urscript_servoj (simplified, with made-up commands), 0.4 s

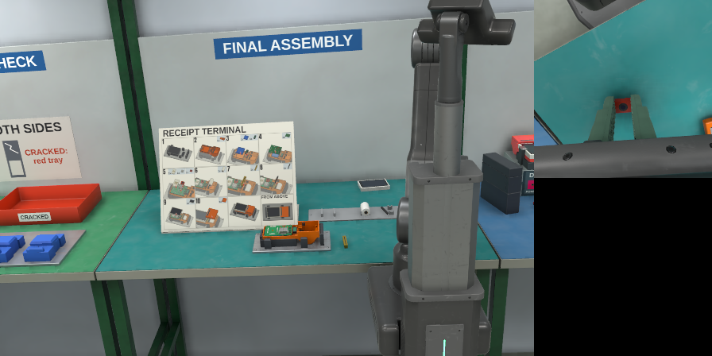R joints 16 28 130 0 23 5, 279 -132 20, 0 0 -100, 36 93 0, 18. Torso joints 462. Base. Camera -1277 261 840, 93 8 -36, 6 -100 -7
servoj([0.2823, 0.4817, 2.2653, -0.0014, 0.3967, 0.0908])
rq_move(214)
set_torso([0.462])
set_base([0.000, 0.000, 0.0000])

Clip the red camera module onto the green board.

servoj([0.1814, 0.2771, 2.2404, -0.0002, 0.6269, 0.1740])
rq_move(255)
